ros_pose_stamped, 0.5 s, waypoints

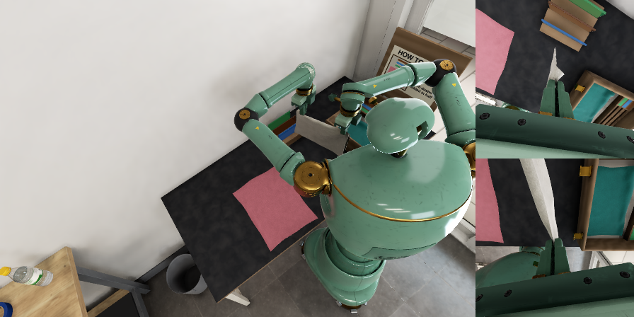R 333 49 289, 0 0 -100, 72 -70 0, 2. L 470 193 288, -2 1 -100, 71 -70 -2, 2. Base. Camera -333 342 1203, 54 14 -83, -3 -98 -19
right_pose: {position: {x: 0.3327, y: 0.0492, z: 0.2889}, orientation: {x: 0.921, y: 0.389, z: 0.002, w: 0.001}}
right_gripper: {position: 0.0023}
left_pose: {position: {x: 0.4699, y: 0.1930, z: 0.2877}, orientation: {x: -0.923, y: -0.386, z: 0.007, w: 0.007}}
left_gripper: {position: 0.0024}
base: {forward: 0.0000, left: 0.0000, turn_left: 0.000}

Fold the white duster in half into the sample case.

right_pose: {position: {x: 0.3312, y: 0.0497, z: 0.2893}, orientation: {x: 0.922, y: 0.388, z: 0.002, w: 0.003}}
right_gripper: {position: 0.0000}
left_pose: {position: {x: 0.4687, y: 0.1937, z: 0.2879}, orientation: {x: -0.923, y: -0.385, z: 0.005, w: 0.005}}
left_gripper: {position: 0.0052}
base: {forward: 0.0252, left: -0.0812, turn_left: -0.191}
